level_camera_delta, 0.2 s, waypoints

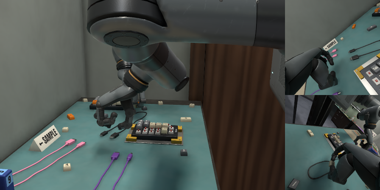R -26 307 986, -1 100 -1, 34 -1 -94, 4, tips 17 31 107, 25 60 109, 6 45 66, -13 41 59. L -77 288 725, -1 100 0, 99 1 -13, 9, tips 17 -29 108, 26 -64 109, 6 -44 75, -13 -40 67. Camera 348, 0 26 97, 100 0 0

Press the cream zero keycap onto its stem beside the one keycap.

R500500500500500500496t501504498i500496498m500500500r500500500 L550500550500532500501t500500500i500499501m500500500r500501499
